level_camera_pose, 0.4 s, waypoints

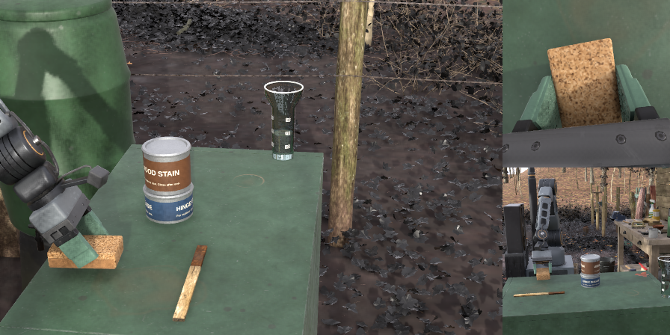R -266 611 1080, 55 83 -3, -6 0 -100, 61. Camera 1561, 0 40 92, 100 0 0
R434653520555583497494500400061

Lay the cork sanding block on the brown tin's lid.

R437630527554583512523500403053
